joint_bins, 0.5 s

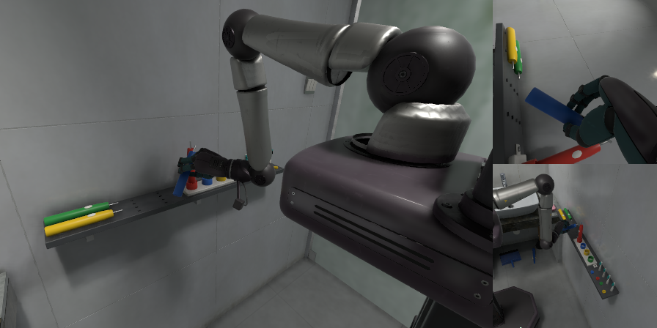R joints 1 79 -12 105 -38 -101 -36, 575 56 117, 89 14 -43, 17 78 60, 21, tips 15 29 124, 24 65 126, 6 65 125, -10 42 56, -22 42 51. Torso joints 929. Base. Camera -24 394 415, 66 -66 -37, -69 -72 6

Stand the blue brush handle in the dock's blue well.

161 134 118 86 54 121 93 15 128 128 128 128 128 128 128 128 128 128 128 128 128 128 128 127 128 128 128
